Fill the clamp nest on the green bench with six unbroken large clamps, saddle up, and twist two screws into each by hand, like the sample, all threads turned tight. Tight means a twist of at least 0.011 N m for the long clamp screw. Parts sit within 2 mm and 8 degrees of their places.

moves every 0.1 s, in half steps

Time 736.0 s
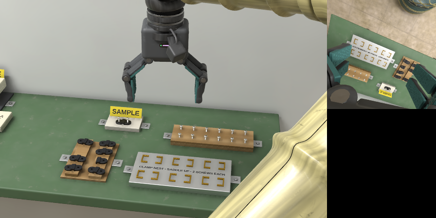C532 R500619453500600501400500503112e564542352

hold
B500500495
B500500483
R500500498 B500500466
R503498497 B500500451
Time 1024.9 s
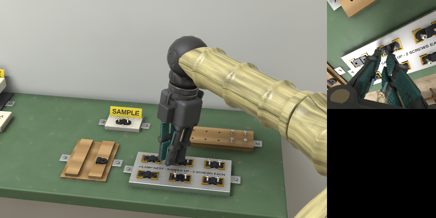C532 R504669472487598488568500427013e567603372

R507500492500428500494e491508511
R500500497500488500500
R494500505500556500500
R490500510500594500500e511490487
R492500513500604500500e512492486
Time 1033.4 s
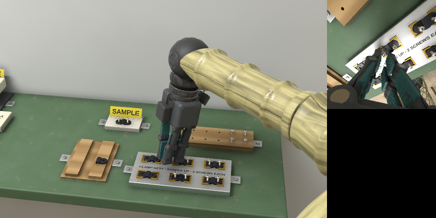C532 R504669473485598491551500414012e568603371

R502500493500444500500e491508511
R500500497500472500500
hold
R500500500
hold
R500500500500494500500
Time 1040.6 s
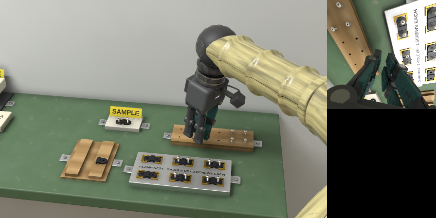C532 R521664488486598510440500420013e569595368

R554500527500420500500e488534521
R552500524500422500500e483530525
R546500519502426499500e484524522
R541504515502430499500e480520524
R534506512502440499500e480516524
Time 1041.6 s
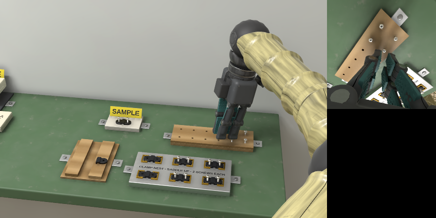C532 R537668494484599495525500403013e562606377

R498500501500500500500
hold
hold
R499506498
R500514500
R500516500
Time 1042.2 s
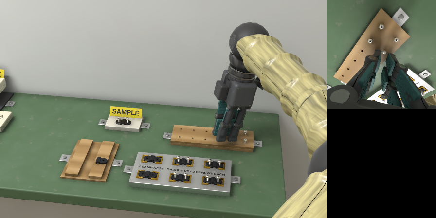C532 R537670494484599495526500403013e562607378

R498514501
hold
hold
R500498500500498500494
hold
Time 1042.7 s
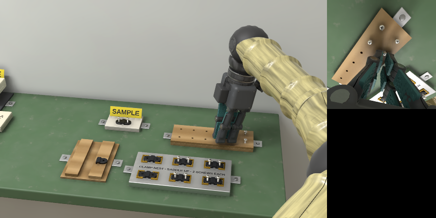C532 R537671494483599495526500404007e562608378

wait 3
R499500498500500500497
hold
R500500500
hold
R498496501
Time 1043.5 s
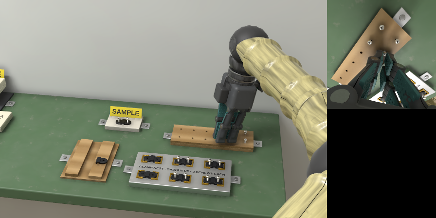C532 R537671494483598495526500404007e562607378

R497484500
R495468496500496500500
R477460482500486500500e507482490
R455464466500474500500e516486481
R433478445500462500500e522486476
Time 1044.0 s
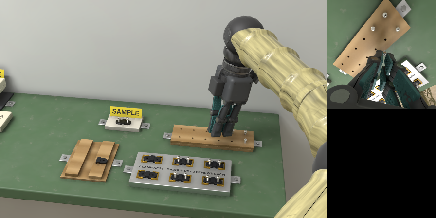C532 R532664491484599494536500407007e563604376

R415490431500452500500e522486476
R405498423498446501500e519492479
R400500420498444501500e514492485
R403500422498444501500e509492489
R407498427498444501500e502494496
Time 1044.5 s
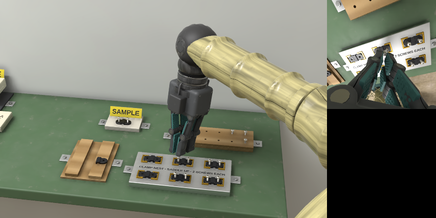C532 R507663471489599488575500434007e568601371

R421500436497450502500e498498501
R438502449497456502500e495500506
R456510463498468501500e496504505
R472516478498480501500
R486516491
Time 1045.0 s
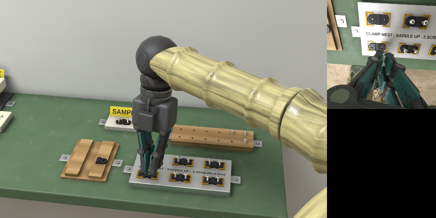C532 R493665459494599484593500464007e567601371

R496510498
R500504500
R500502500
hold
hold
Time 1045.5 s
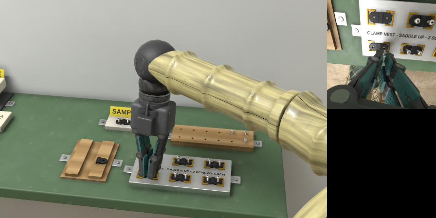C532 R492666459494598483593500464007e567602371

R497500502
R495500504499500498500
R497502502
R498502501
R500504500
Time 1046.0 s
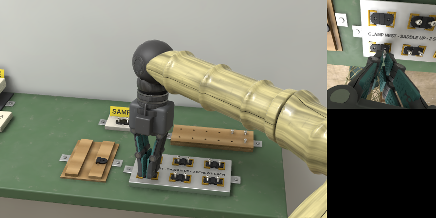C532 R492667459494598483593499464007e566601372

R500504500
R500504500
R500502500
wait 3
R500500500
hold
hold
R500502500
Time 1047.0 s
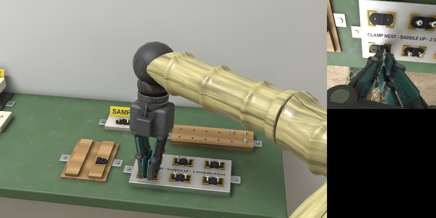C532 R492668459494598483593499464007e566602372

R499506498500498497500
R499506498
R498504501500500500500
hold
R500502500
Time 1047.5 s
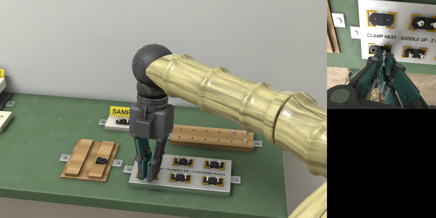C532 R492669459495598483594499465007e566602373

hold
hold
R495500504501544502500e509502491
R489500508501586502500e515502484
R488500511501604502500e514496485
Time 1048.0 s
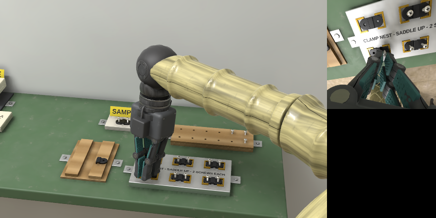C532 R490669460488598487572500431007e568602371

R488500514500606500500e513488483
R491502514502604499500e511484485
R495502514502602499500e509482486
R499500516500600500500e506480488
R501502514500600500500e505474486
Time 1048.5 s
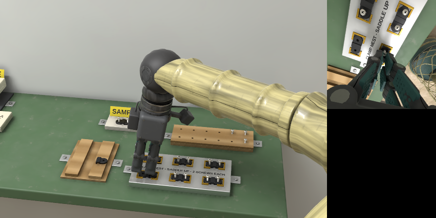C532 R489669464483599502486500401007e570598367

R503502515500600500500e502470489
R507502512500596500500e499468491
R508502511500596500500e495466494
R510502510502596499500e492464496
R510502507502588499500e490468500
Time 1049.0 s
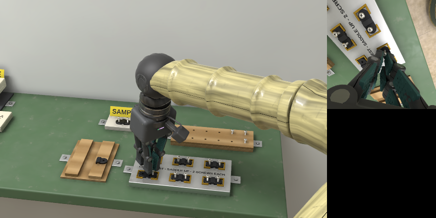C532 R491669467491598515414500449007e569589366

R510502503500572500500e490476503
R503502500500530500506
R495502496500468500500
R488500494500422500500e512530499
R488498494500406500500e513540501
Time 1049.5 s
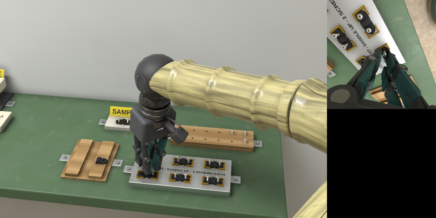C532 R491669467489598514422501437013e569588366

R489500491498402501500e510538503
R491500487498402501500e505534506
R492498486500404500500e501532509
R497500485500404500500e502530506
R499500486500402500500e497524510
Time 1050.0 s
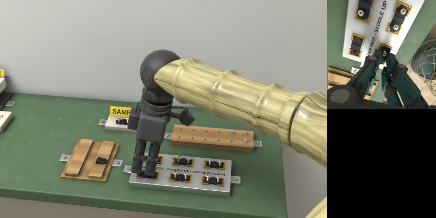C532 R489669463483599500501500400013e570597367

R501500484500400500500e494522512
R504500485500398500500e492520513
R505500486498396501500e489516515
R507500490498408501500e487512517
R508498494500430500494e491508511
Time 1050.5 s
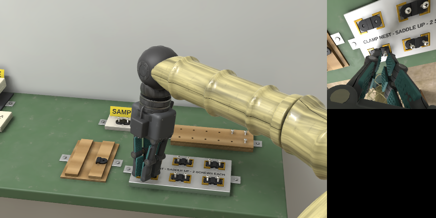C532 R491669460489598486578500437013e568602371

R502498499502488499500e500500500
R494500505500556500500
R490500510500594500500e509488489
R491500514500604500500e511486485
R495502516500606500500e509484486
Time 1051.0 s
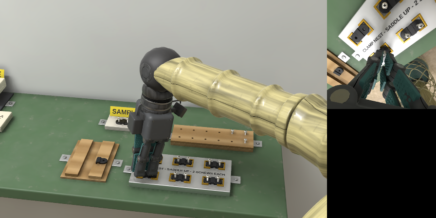C532 R489669462483598495529500404007e569600369

R496500515500602500500e506480488
R499500516500600500500e503476490
R503502515500600500500e503472488
R505502514500598500500e500470490
R508500511502596499500e495466494
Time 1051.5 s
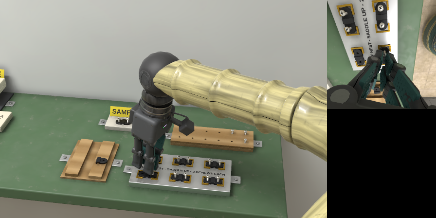C532 R490669466486598510441500419007e570593366

R510500510500596500500e490462497
R510500507500592500500e488466501
R509502506499578498500e488474504
R505500504500546500505e491480501
R497500500500484500500e503504498
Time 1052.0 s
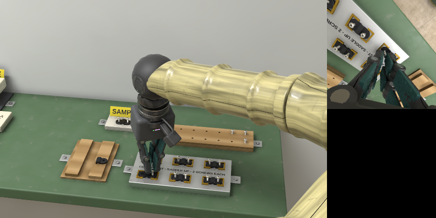C532 R492669468494598516405500468010e568585366

R489500495500430500500
R489500491500406500500e514540499
R487500489500402500500e513542501
R492500489500404500500e506536505
R493500488500404500500e501532509
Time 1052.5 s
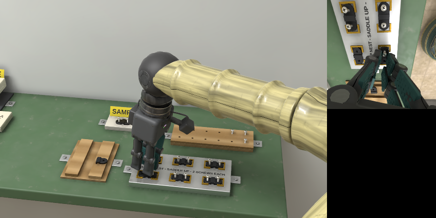C532 R489669465485599507462500407012e570594366

R495500486498404501500e500532510
R497500485498402501500e499526508
R501500484501400502500e495520511
R504500485500398500500e492520513
R505498486500396500500e489516515
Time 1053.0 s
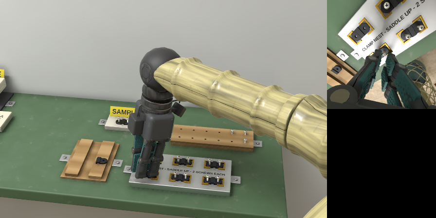C532 R490669461485599491551500414012e569600369

R507500490500404500500e489514515
R509500491500424500500e491508511
R502500496500474500495e496504505
R494500505500542500500
R491500511500588500500e507488490
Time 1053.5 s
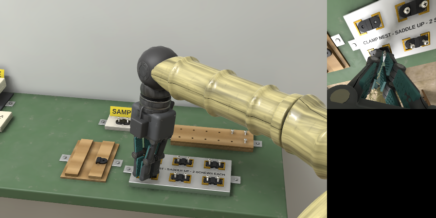C532 R490669461487599489566500425007e568602370

R491498511500602500500e511486485
R495500514500604500497e511484485
R497500517500604500500e508480487
R499500516500602500500e503476490
R501500514500600500500e502470489
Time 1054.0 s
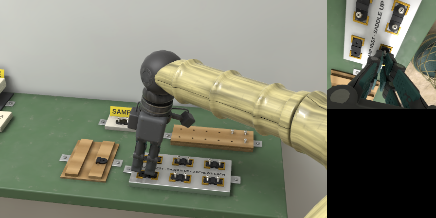C532 R489669465483599504477500403007e570597367

R505500514500598500500e500470490
R508500511502596499500e495466494
R510500510500598500500e492464496
R511500509500594500500e488466501
R509500506500580500500e487468502
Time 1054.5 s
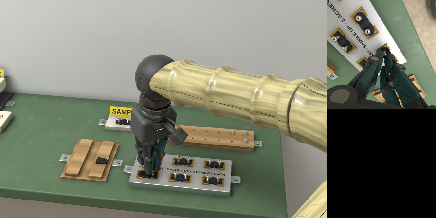C532 R492669467492598516411500455006e569588366

R507500502500556500506e490478503
R499500498500496500500
R492498496500436500500e510526500
R488498494500410500500e513538501
R489500491500404500500e511540502
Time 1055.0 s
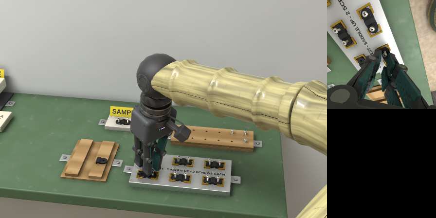C532 R490669467488598512430500429013e569590366

R489500488500404500500e506536505
R491500487500404500500e503532508
R495500486500402500500e500532510
R497500485498402501500e497530512
R501500484498400501500e495522511
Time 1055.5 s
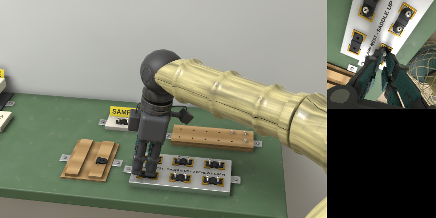C532 R489669463483598498512500401013e570598368

R502500486500400500500e492518513
R505500486500396500500e491518514
R508500487500402500500e489516515
R509500491500420500500e491510511
R505498494500444500500e493504508
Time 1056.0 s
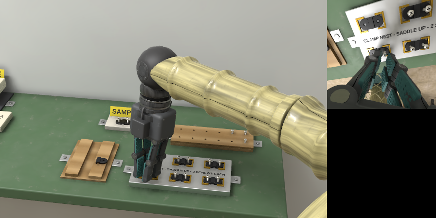C532 R491669460490599486581500442013e568603371

R503498498500472500500
R500500500
hold
hold
R494500505500544500494
R489500508500586500500e511492487
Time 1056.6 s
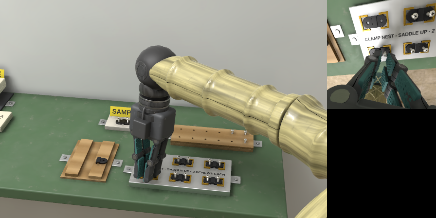C532 R491669460489599486579500438013e568602371

R491498511500604500500e511490487
R492500513500606500500e511484485
R496500515500604500500e508480487
R499500516500602500500e506480488
R501500514502600499500e505472486
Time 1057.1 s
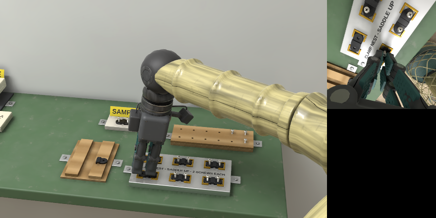C532 R489669464483599500495500400007e570598367

R502500513502600499500e502470489
R505500514500598500500e499468491
R508498511500596500500e494466495
R511500509500596500500e490462497
R510500507500588500500e488468501
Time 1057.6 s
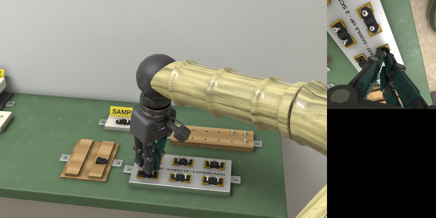C532 R491670467490598514419500442007e569589366

R509500506500572500500e486474505
R504500502500526500505e494490502
R493498498500464500500
R490500493500420500500e513532498
R489500491500406500500e514540499
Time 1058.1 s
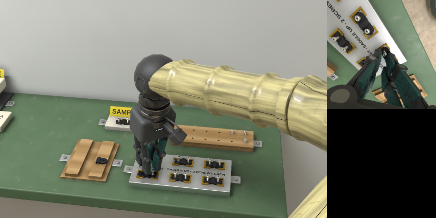C532 R491669467490599514418500443012e569588366

R489500488500402500500e511538502
R489498488500402500500e506534505
R493500488500404500500e501532509
R498502487498404501500e498532511
R499500486498400501500e495530514
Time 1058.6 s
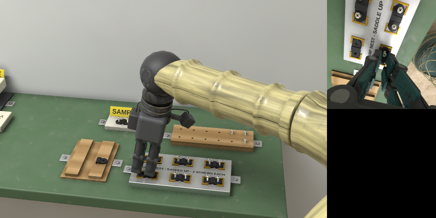C532 R489669464483599501493500400012e570597367

R499498486500400500500e494520512
R504500485500398500500e491516514
R507500485500398500500e489516515
R509500489500410500500e489514515
R507498492500434500495e491506511
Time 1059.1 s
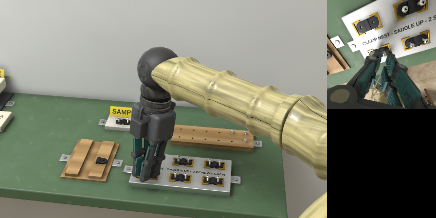C532 R491670460489599487574500433012e568602371

R500498500500494500500e500500500
R492502506500560500500e505496494
R491502511500596500500e507488490
R491502514500606500500e509482486
R495500516500606500497e508480487
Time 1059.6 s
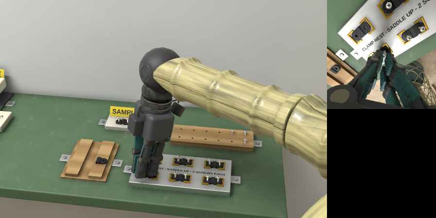C532 R489669462484599494536500407007e569600369

R499500516500602500500e506480488
R501500514500600500500e505474486
R502500513502598499500e502470489
R505500514502598499500e499466491
R507500512500598500500e495464494
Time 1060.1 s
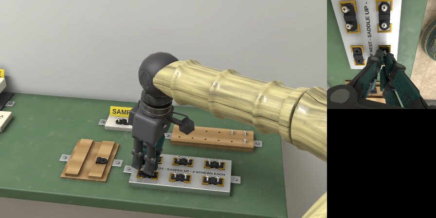C532 R490669466486599509447500415007e570593366

R510502510500596500500e492464496
R511502509500590500500e488468501
R511502505500576500500e488472501
R504500502500540500506e493482500
R496500498500476500500e504510499
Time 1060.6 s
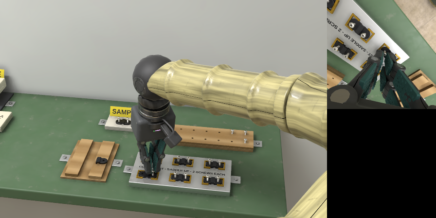C532 R492669468494598516405500469009e567585366

R489500495500426500500e512530499
R490500493500406500500e514540499
R487500489500404500500e510538503
R489500488500404500500e506534505
R492500486500402500500e503534508
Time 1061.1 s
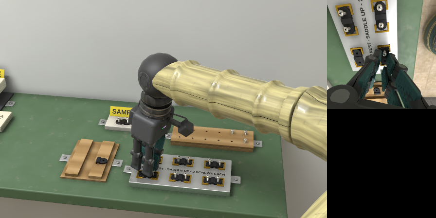C532 R489669465485599508456500410013e570594366

R497500485500402500500e500532510
R498500484498400501500e497524510
R502498486498398501500e494520512
R502498486500402500500e492520513
R503500490500420500500e491518514
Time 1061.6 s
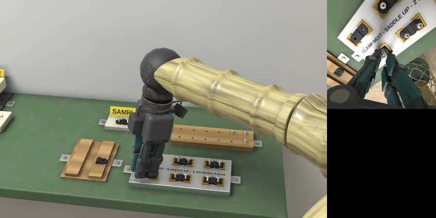C532 R489669461485599492544500410013e569601369

R504502492500442500500
R504500495500468500500
hold
R500498500
hold
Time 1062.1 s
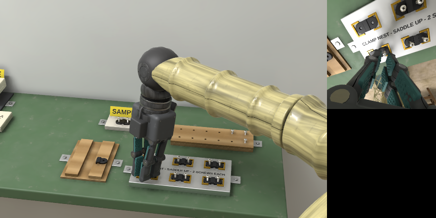C532 R490669460487599488567500426013e568602370

R500500500500496500500
R503500498500474500500
R505500496500452500500e495504506
R505498496500450500500
R504500495500462500487
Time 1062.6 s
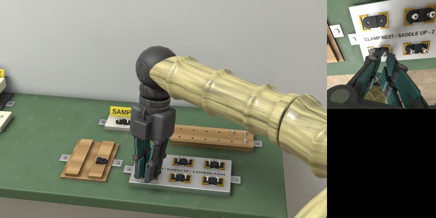C532 R491669460491599485586500449013e567602371

R500500497500480500500
hold
hold
R498498501500506500500e502504499
R495498504500538500500e505504496
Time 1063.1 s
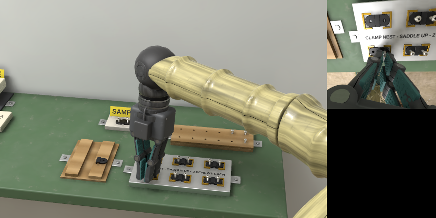C532 R491669460491599485587500450006e567602372

R490500507500572500500
R490500510500590500500e511492487
R491500511500592500500e513492483
R494500512500592500500e509486486
R497500512500594500500e508480487
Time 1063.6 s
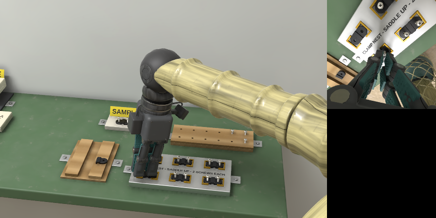C532 R489670463483598496522500403006e569600369

R498500514502594499500e506478488
R501500514502590499500e503476490
R502500513500582500500e501478492
R503500510500570500500e501480492
R503500508500554500500
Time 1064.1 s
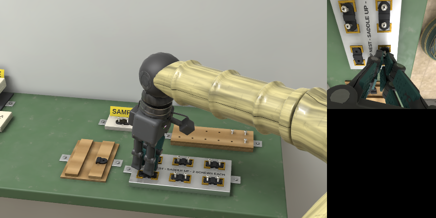C532 R489670466485598508451500413006e570594366

R504500505500540500500
R502500503500522500500
hold
hold
R500500500500502500510
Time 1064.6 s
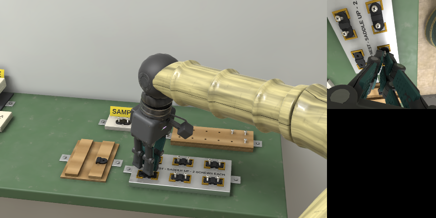C532 R490670466486598510439500421007e570592366

R500500500502502499506
hold
hold
R500498500
R500486500498498501500
